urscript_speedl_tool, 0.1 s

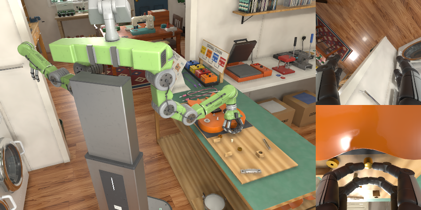R 418 932 1153, 11 93 -35, 95 0 31, 14, tips 19 -15 131, 18 15 131, -18 6 131, -18 -5 131. L -858 661 1596, -6 84 54, -47 45 -76, 126, tips 18 74 147, 18 -74 147, -18 -74 147, -18 74 147. Base. Camera 966, -3 52 85, 100 5 0

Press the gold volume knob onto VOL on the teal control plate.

speedl(in_tool([-0.035, 0.015, -0.122, -0.09, 0.03, -0.30]), a=5) # right
rq_move(255) # right
set_thumb([0.000, 0.000, 0.000]) # right
set_index([0.000, 0.000, 0.000]) # right
set_middle([0.000, 0.000, 0.000]) # right
set_ring([0.000, 0.000, 0.000]) # right
speedl(in_tool([0.000, 0.000, 0.000, 0.00, 0.00, 0.00]), a=5) # left
rq_move(0) # left
set_thumb([0.000, 0.000, 0.000]) # left
set_index([0.000, 0.000, 0.000]) # left
set_middle([0.000, 0.000, 0.000]) # left
set_ring([0.000, 0.000, 0.000]) # left
set_base([0.000, 0.000, 0.00])
